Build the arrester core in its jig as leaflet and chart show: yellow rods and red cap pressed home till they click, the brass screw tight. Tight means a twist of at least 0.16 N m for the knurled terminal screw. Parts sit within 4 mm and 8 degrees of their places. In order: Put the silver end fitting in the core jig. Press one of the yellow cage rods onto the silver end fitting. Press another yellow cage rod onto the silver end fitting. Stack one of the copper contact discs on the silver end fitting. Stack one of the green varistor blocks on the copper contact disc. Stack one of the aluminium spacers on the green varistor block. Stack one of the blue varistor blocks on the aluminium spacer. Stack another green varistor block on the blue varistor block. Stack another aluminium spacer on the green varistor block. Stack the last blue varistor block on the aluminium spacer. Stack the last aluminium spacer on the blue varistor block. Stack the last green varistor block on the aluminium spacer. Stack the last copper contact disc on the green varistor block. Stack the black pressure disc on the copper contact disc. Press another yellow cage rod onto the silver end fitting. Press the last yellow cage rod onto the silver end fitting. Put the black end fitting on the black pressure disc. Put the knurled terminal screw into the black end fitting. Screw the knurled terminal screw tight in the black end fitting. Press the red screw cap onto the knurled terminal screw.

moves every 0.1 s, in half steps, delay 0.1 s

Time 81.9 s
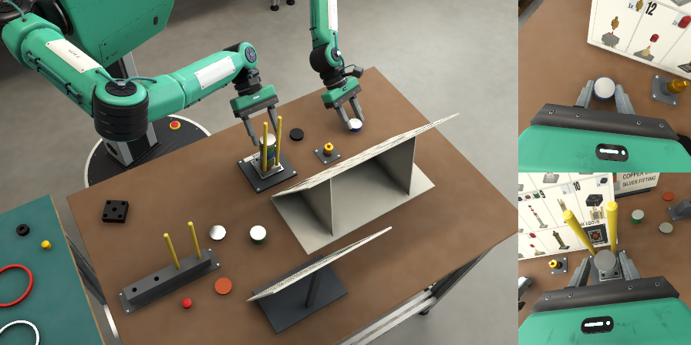C556 R507736438534571439413500451056e434667402 L574767476545571446423500436041e541683588

R436484525500504500500e493492493 L436428478501504499500
R418502489500506500500e471496469 L409434465500506500500
R412520451500506500503e449504449 L391446457500508500500
R418534418500508500500e432512440 L380454454500508500500
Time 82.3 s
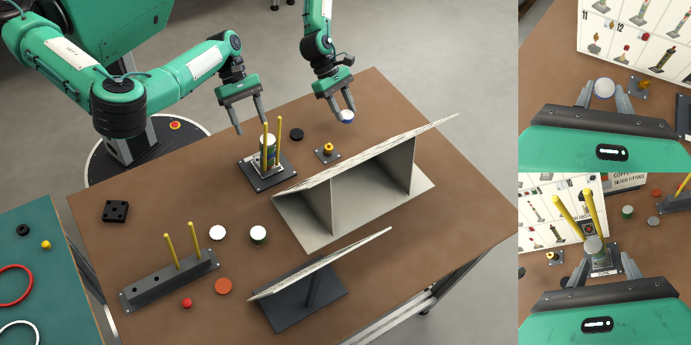C556 R495733442533571438412500453061e432665401 L562753472544571445422500438041e541677588

R429538402500510500500e421512434 L380454454500508500500e511488451
R447540388500510500500e415514439 L380456457500508500500e513488441
R461536380500510500500e415508445 L381452455500510500500e508482432
R468538379499510501500e419512452 L380456457500510500500
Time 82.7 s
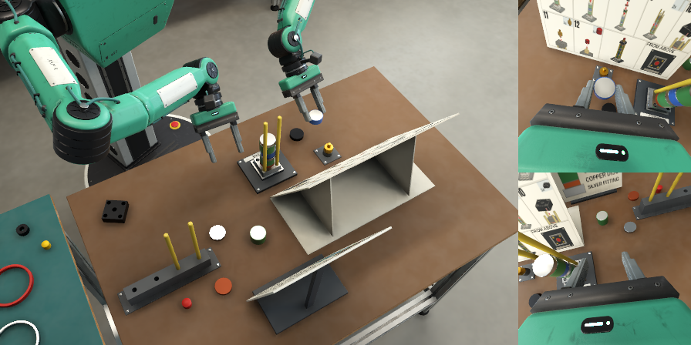C556 R481741423530571436409501458064e416667387 L538744463541571442418501442041e543674579

R472534380500510500500e419510458 L381452455500508500500
R473536396500508500500e430514467 L384458458499506501500
R477530412500506500500e445512477 L395462462500506500500
R485524443e469506488 L422468467499506499500
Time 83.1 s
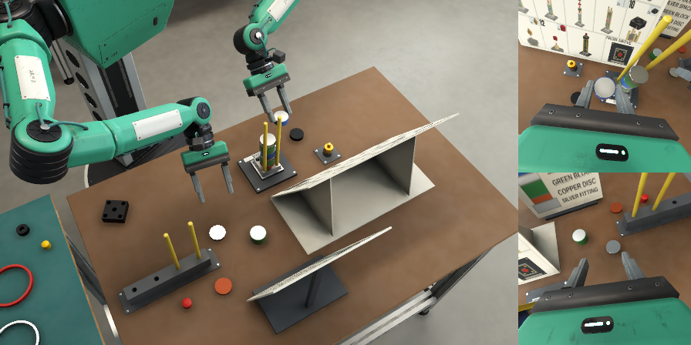C556 R474749398525571434406500465064e399670379 L513735455537571440415501447041e543672562

R491526470500502500500 L447482473500506500500
R499526490 L478492477
R500524497 L496498479
R499516501 L506502480
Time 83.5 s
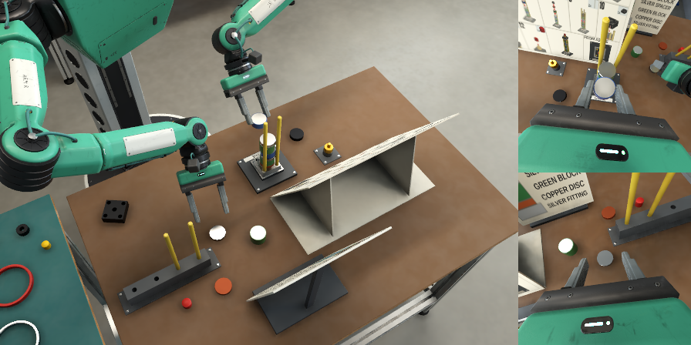C556 R472755390524571433406500466064e394672377 L501731448536571439413501450041e542670549

L509502483
L505502490
hold
hold
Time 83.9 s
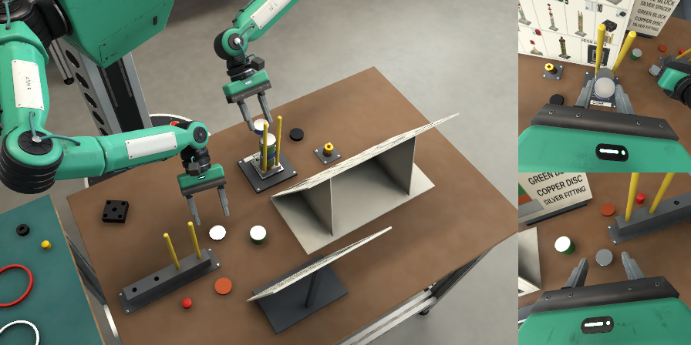C556 R472757389524571433406500466064e395674377 L503732445535571439413501450041e541670547

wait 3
R500496503 L500498503
hold
R500498503
hold
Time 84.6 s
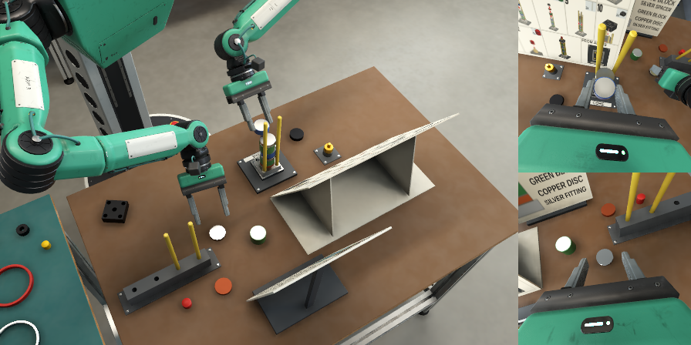C556 R472757390524571433406500466064e395673377 L503732445535571439413501450041e542670547

hold
L504498493
L509498483
L512500478
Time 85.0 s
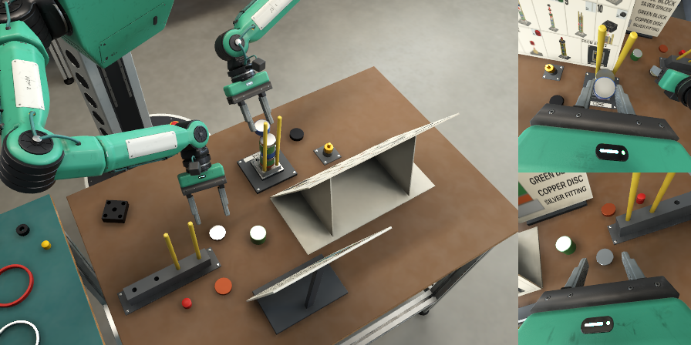C556 R473757390524571433406500466064e395673377 L504732444536571439413501450041e541670547

L512500475
L512500478
L509500483
L503500492
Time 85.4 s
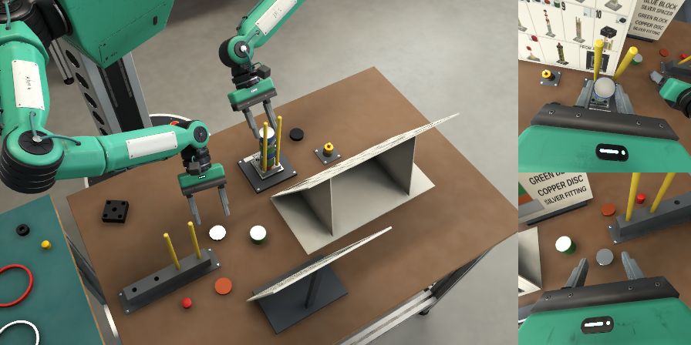C556 R473757390524571433406500466064e395674377 L506733438535571439413501450041e541671544

L502498496
L500502500
L499508501500502500515
hold
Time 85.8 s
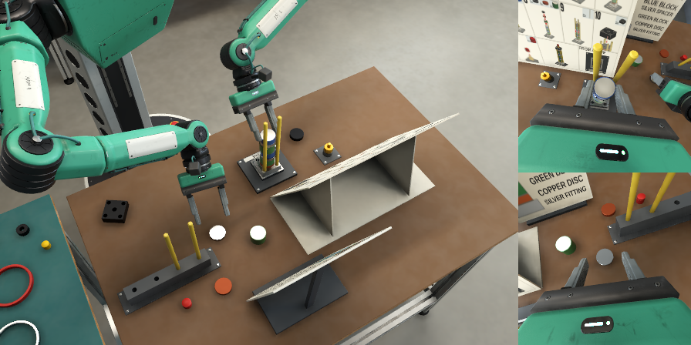C556 R473757390524571433406500466064e395673377 L507734437535571439413501451041e541671544

L500502503
hold
hold
hold
R504514493
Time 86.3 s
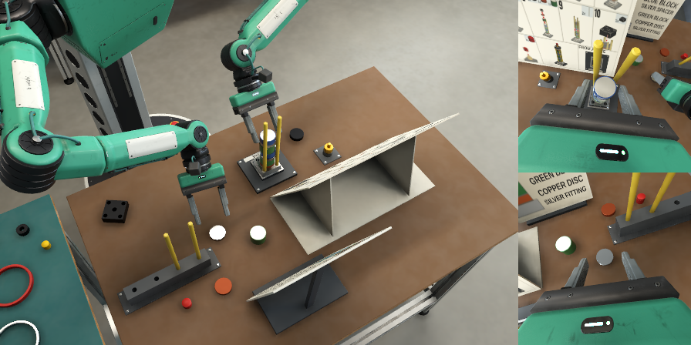C556 R473757390524571433406500466064e395674377 L507734437535571439413501451056e541672544

R509530486
R509538483
R508536485
R506532489e510518505
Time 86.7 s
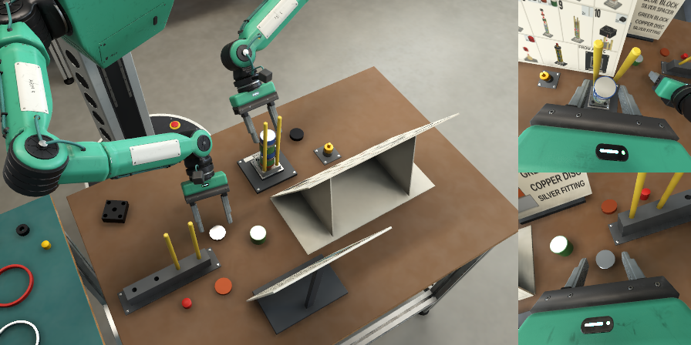C556 R474763387524571433406500466064e396677378 L507734437535571439413501451056e541672544

R503526492e510512505
R500514494
R499504499
hold
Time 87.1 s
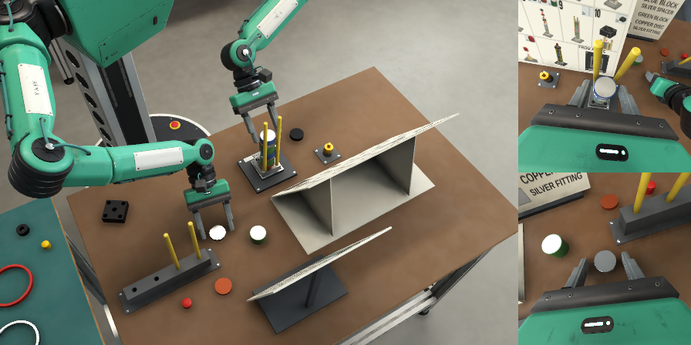C556 R475768385524571433406500466064e397679378 L507734437535571439413501451056e541672544

hold
R499500501500502500460
R499500501500502500460
R499500501500500500464
hold
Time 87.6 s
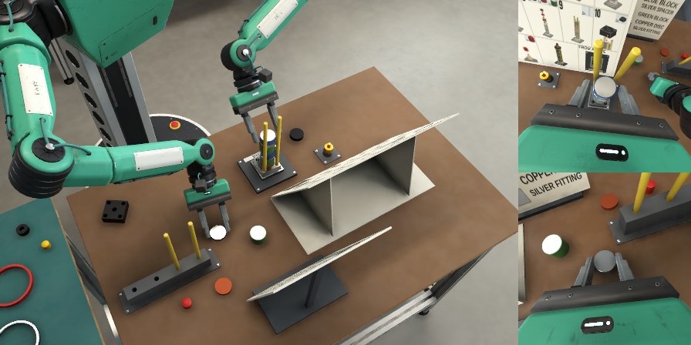C556 R475768385524571433406500467041e397680378 L507734437535571439413501451056e541672544

hold
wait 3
R499478501 L490488518
R501454504 L482480536499500499505
R508428523500498500500 L489472552
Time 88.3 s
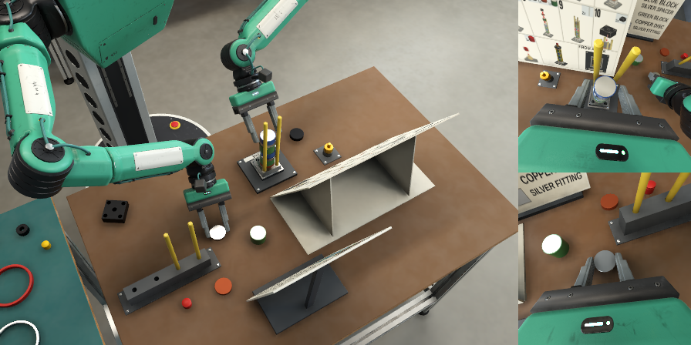C556 R475767385524571433406500467040e397679378 L506734438535571439413501451056e541671545

R516416546e518454508 L510472560
R528416573499494501500e542456518 L549482552
R534422592499492501500e554464526 L587496539500498503503
R535428599500492500500e560470531 L611508530
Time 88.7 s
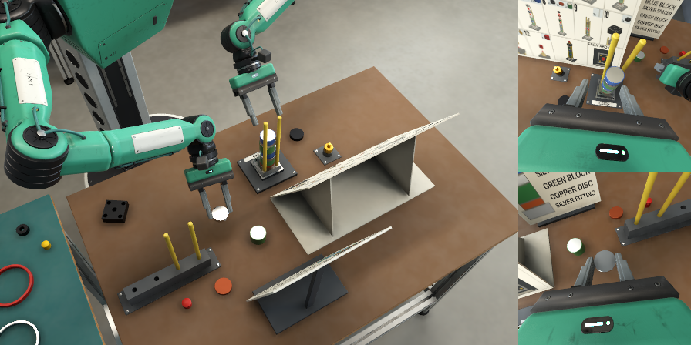C556 R478751393525571434407500464040e400670379 L509729449535570438413501451061e543668557

R537426597500494500500e564468536 L619516530500500500500
R535428599500494500500e567466542 L617528530
R535430599499492499500 L612542532
R537436603499492499500 L604550529
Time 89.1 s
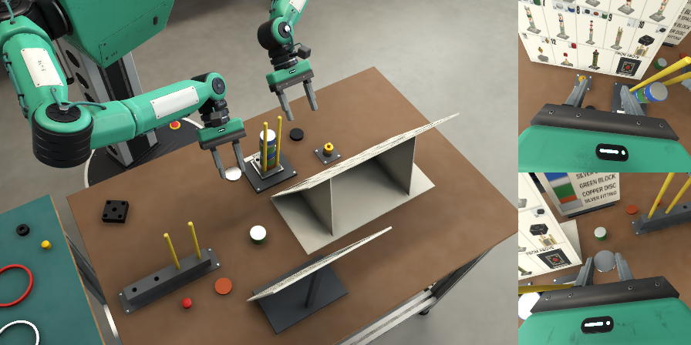C556 R487736414528571435409500460040e413663386 L533732455535571438413500451064e543669574

R538444604500492500500 L590546525
R538464604500492500500e573488563 L566534518
R535482599500492500500e569496564 L542522513
R530494579e556500557 L518508505
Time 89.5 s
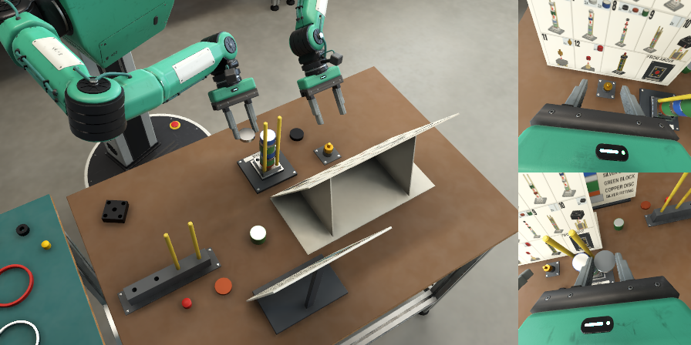C556 R495725435532571437411500454040e427659398 L552742460535571438413500451064e542673582

R524500552500496500500e536508535
R518502519e517508515 L497496497
R513504496
R510506485
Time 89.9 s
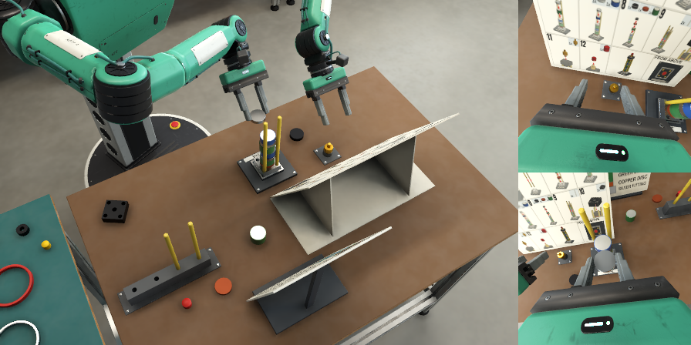C556 R501725447534571438413499452040e436660406 L555744460535571438413500451064e542673582

R509504483
R503502489
hold
hold
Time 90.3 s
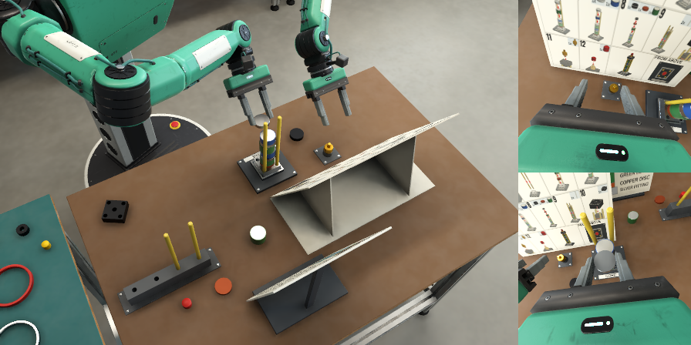C556 R503726444534571438413499452040e435660405 L555744460535571438413500451064e542673582

hold
hold
hold
R496498498 L496498498
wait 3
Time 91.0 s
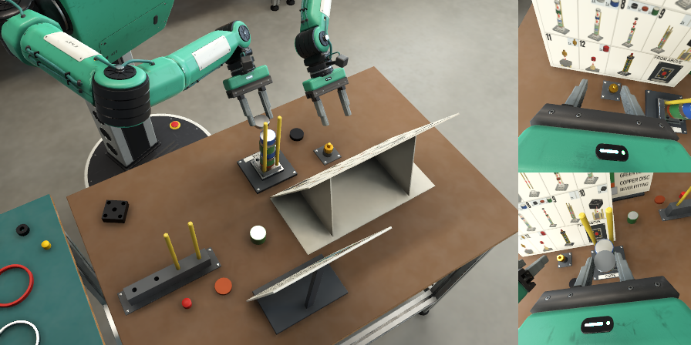C556 R503727444534571438413499451040e435660405 L555744460535571438413500451064e542673582

R502498490
R508500479
R512502472
R512504472
R512504478
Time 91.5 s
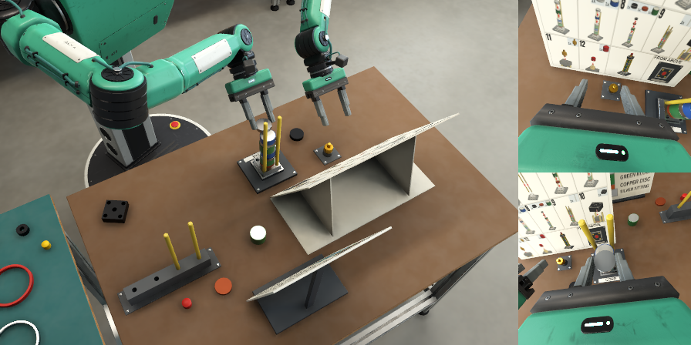C556 R505727441534571438412499452040e434661404 L555744460535571438413500451064e542673582

R510502482 L497496500
R505500487
R499500493
R497506497
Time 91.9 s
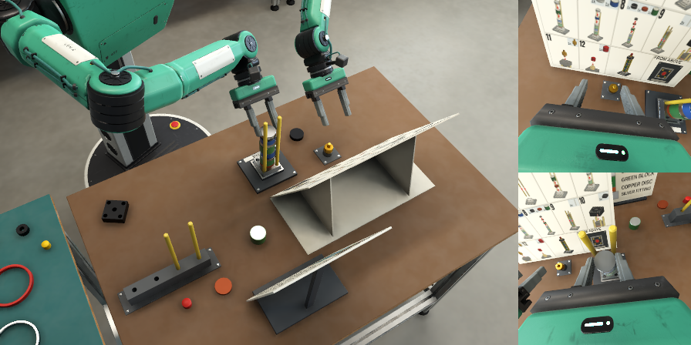C556 R507728437534571438413499452040e433661402 L555744460535571438413500451064e542673582

R497508500501500499516
R499506501
hold
L497498500
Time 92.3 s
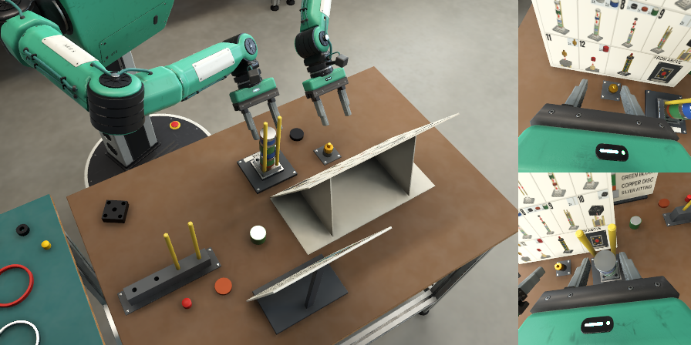C556 R508729436534571438413500452056e433662402 L555744460535571438413500451064e542673582

hold
hold
R485488517
R476474536500498500505 L494498500
R472454549499486499500e501466510 L476498504500498500500
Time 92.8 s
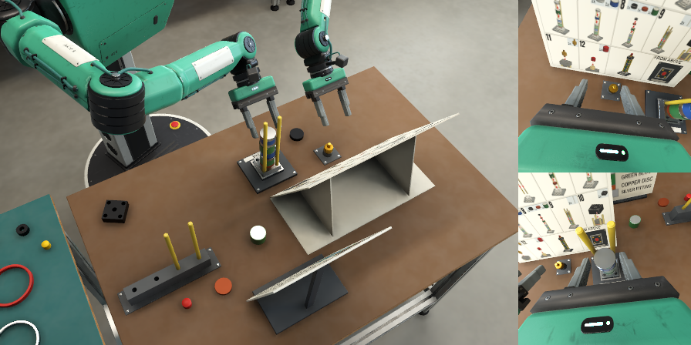C556 R506728439534571438413500451057e433662402 L555744460535571438413500451064e542673582

R475434549499472499500 L453498509500494500500
R484414529500450500500 L423500515500490500500
R494404500501434501503 L400500517500490500500
R493420455503428500500 L382502518500488500500e504516475
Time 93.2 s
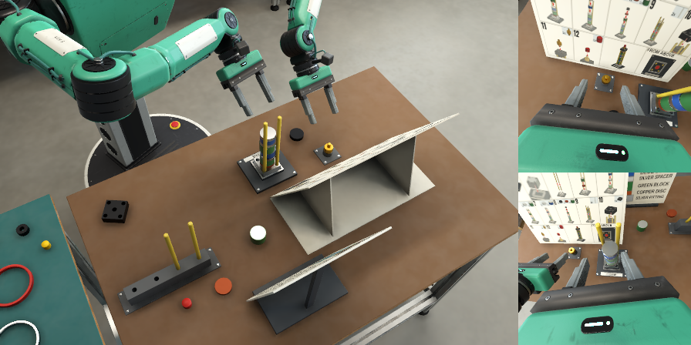C556 R503714447550570449429500430064e429653401 L544744463538571440415500447064e542675582

R484448419501430499500 L375504513500486500500
R476474390501436499500 L376506496500486500500
R472492380501444499500e328524423 L379508477500486500500
R471498376501448499500 L391506449500484500500
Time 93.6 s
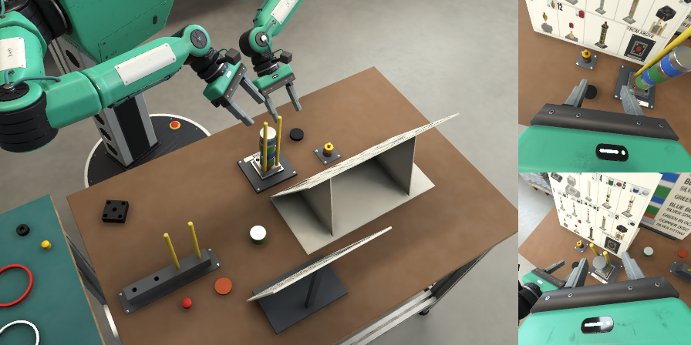C556 R499704429567571478469500405064e399649382 L519745464543570444421500439064e543680573

R468498379500448500500 L402506428500484500500
R471498387500452500500e389510481 L418506418500486500500
R473496396500456497500e417512490 L430506420500488500500
R477496403500458497500e435534490 L439506423500490500500
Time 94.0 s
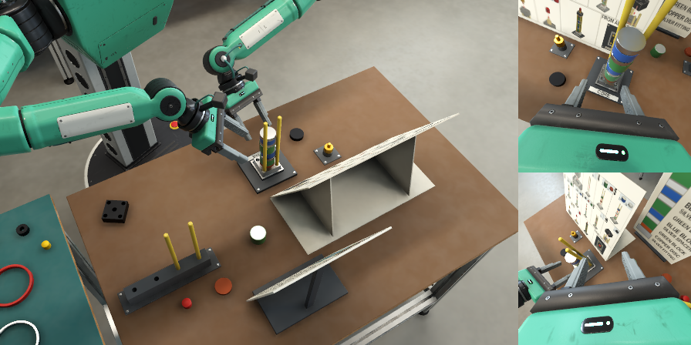C556 R493704405571571503504500400064e369653374 L499747449549570449428500431064e540688543

R476498404499460499500e455570487 L440506422500490500500
R475500403499458499500e473580489 L442506418500490500500
R471500396500454500500e493570493 L452506405500488500500
R468498387500450500500e513548496 L465506393500486500500
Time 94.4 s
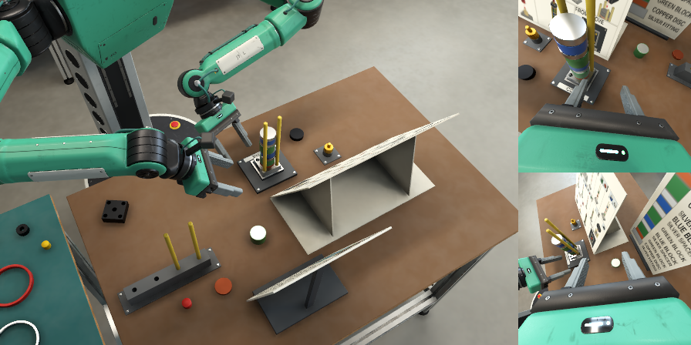C556 R487704383567570524533500406064e358664372 L487748432553570453433500425064e530693519

R467500383499448499500 L491506385500484500500
R468508382497448500500 L518504385500486500500
R472534394497452500500 L542502387499488501500
R476566413497460500500 L553500390497488500500
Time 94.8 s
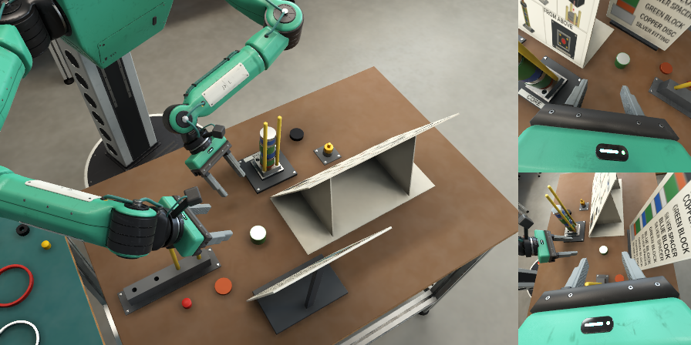C556 R479706358554570546565500424064e363672372 L486750407558571460442501418064e516695501

R483600447499474501500 L552502404497488500500
R491622476499488501500 L542502422499492499500
R497632497 L528508448499496499500
R498628504e524556511 L518516472499498499500
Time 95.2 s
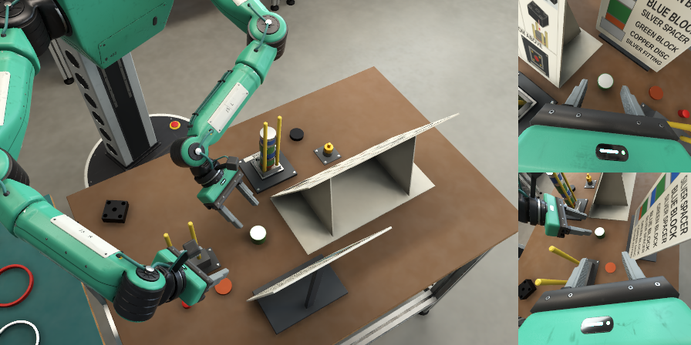C556 R476728347546570555576500435064e375682373 L495751388561571464449501414064e505695490

R500612506e527546511 L510522490
R501592504 L506524497
R501564504 L503514503499500501500
R501544504
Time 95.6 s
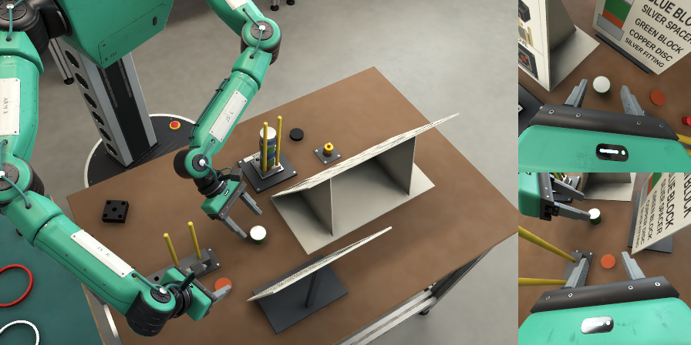C556 R477750347546570554576500435064e379692374 L496756385561571465449501414064e501698488

R500530503
R497526503
R498514504
hold
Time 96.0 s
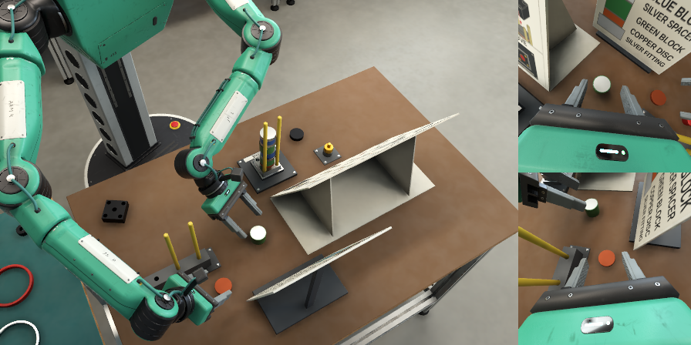C556 R476757347546570554576500435064e381696376 L497756385561571464450500414064e502698488

hold
hold
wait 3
R501496507 L501498504
L503498506
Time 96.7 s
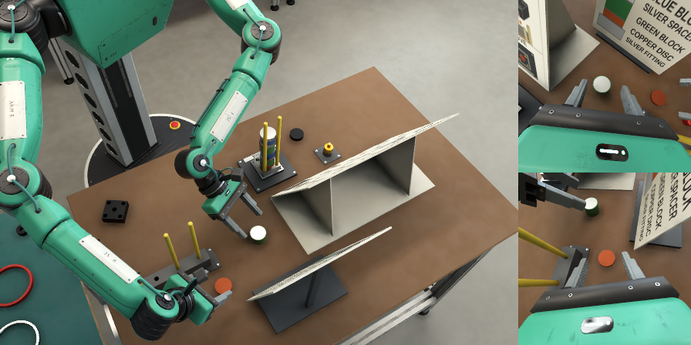C556 R477758348546570554576500435064e381696376 L497756385561571464450500414064e502698488

R501496504
hold
hold
L508510500
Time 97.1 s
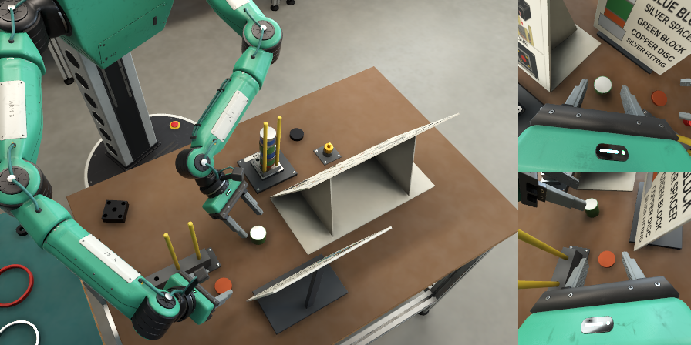C556 R477757348546570554576500435064e381696376 L497756386561571464450500414064e502698489

L517524498
L520534498
L511536498
L507534499e485514492
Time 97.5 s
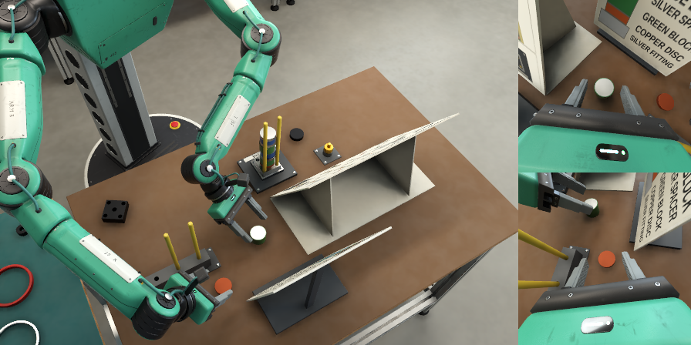C556 R477757348546570554576500435064e381696376 L500762385561571465450500414064e501701489

L506530500
L504516502
L501506504
hold
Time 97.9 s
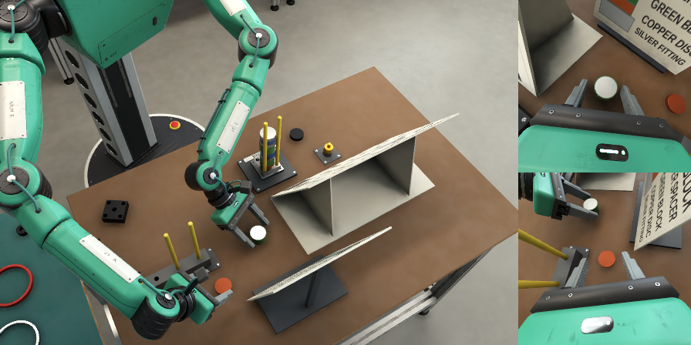C556 R477757348546570554576500435064e381696376 L501767384561571464450500414064e499703488

hold
L500498503500500500460
L500498503500500500460
L499498501500500500467
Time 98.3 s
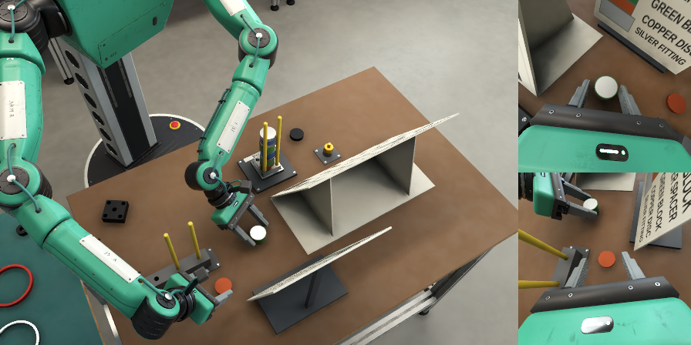C556 R477757348546570554576500435064e381696376 L501767384561571464450500414045e499703488

hold
hold
hold
L498476504
L497450508500502500500
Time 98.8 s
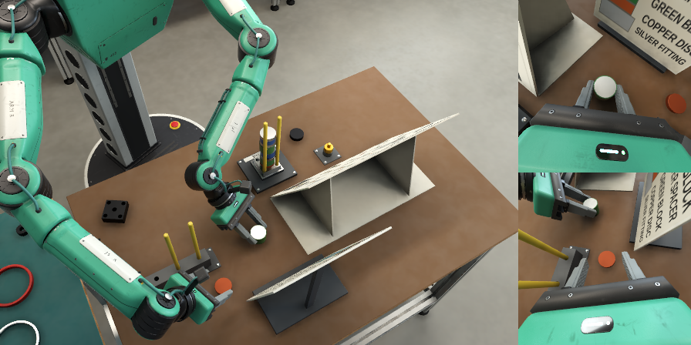C556 R477757348546570554576500435064e381696376 L501767384561571465450500414041e499703488

L495422527499506499500
L489410552499512499500
L481410576500518500500
L475416593500520500500
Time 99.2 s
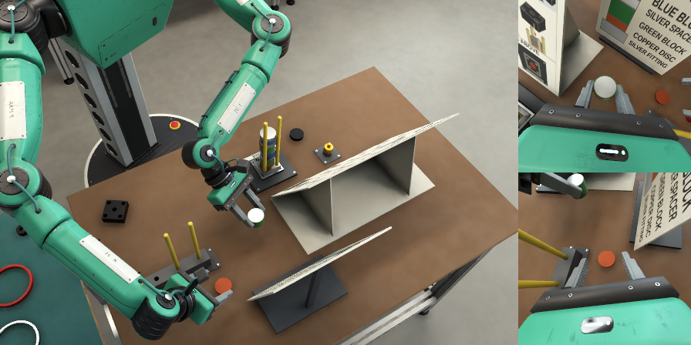C556 R477757348546570554576500435064e381696376 L499752391559570460444500417041e508696493

L472420601500522500500e573452571
L473422602500524500500e564450571
L473422602500524500500
L474424604500524500500
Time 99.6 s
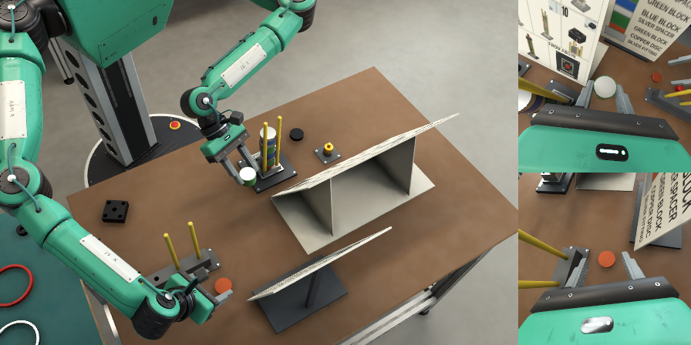C556 R477757348546570554576500435064e381696376 L494736412551570451431500428041e524686508

L484432608501524499500
L498442612501524499500
L519462611500524500500
L535482604500522500500
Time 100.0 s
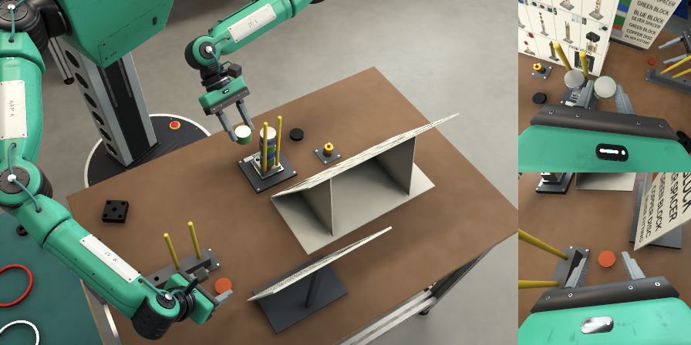C556 R477757348546570554576500435064e381696376 L492723434542570443419500441041e535677526

L539494582500516500500
L534500553500512500500
L525502521
L520504498500504500500
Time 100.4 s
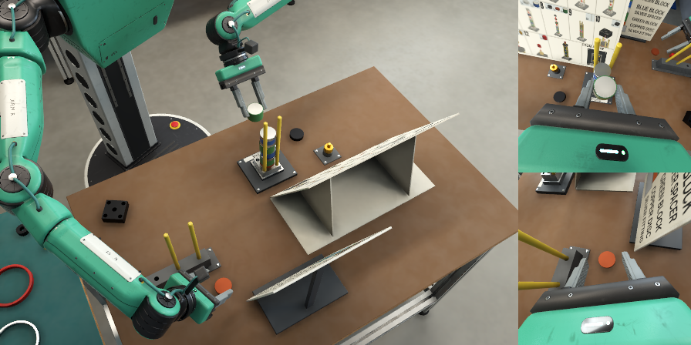C556 R477757348546570554576500435064e381696376 L499722448535570438413500450041e542676549

L515506486
L512504486500500500500
L504500493
hold
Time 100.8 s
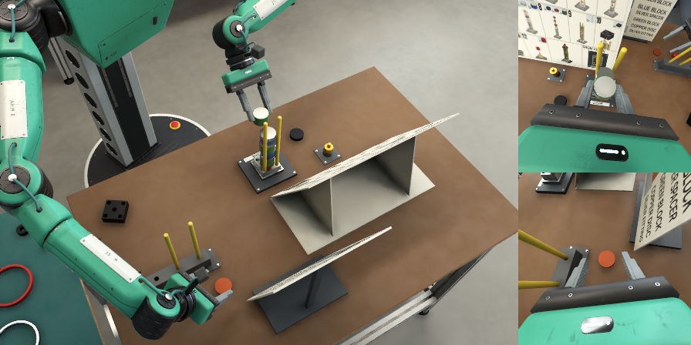C556 R477757348546570554576500435064e381696376 L503724445535571439413500451041e542676551

hold
hold
L506498492
L513500482500498500500
L515502475
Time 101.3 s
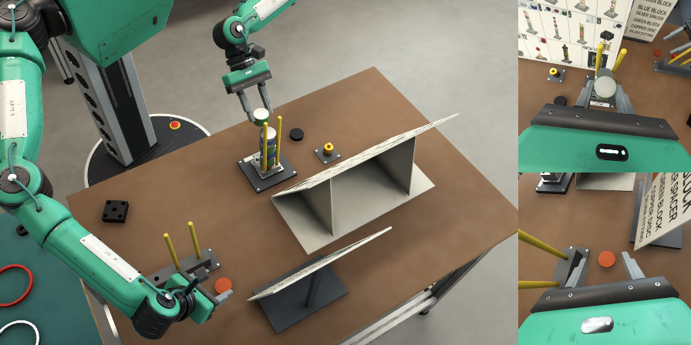C556 R477757348546570554576500435064e381696376 L503724444535571438413500451041e542676550

L516502474
L515502478
L512502483499500499500
L506502492
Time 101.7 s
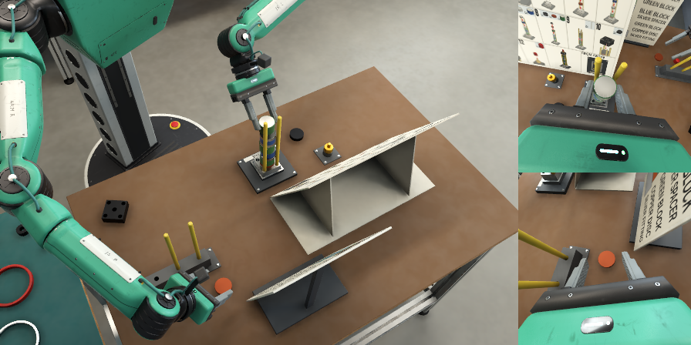C556 R477757348546570554576500435064e381696376 L506725438535571439413500450041e542677547

L503502497
L501504501
L500508503500500500515
hold
